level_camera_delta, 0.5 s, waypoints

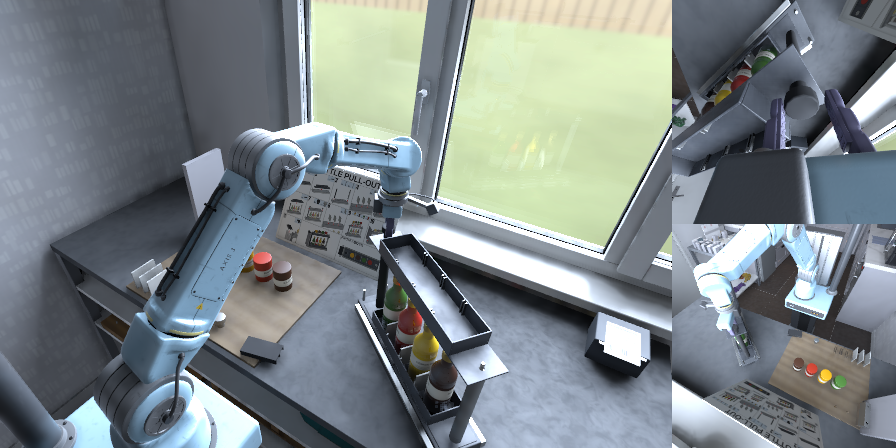R 136 572 769, 0 100 0, 9 0 100, 41. Base. Camera 886, 1 58 81, 100 -1 0

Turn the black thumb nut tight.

R503501502500483500500 B500500500
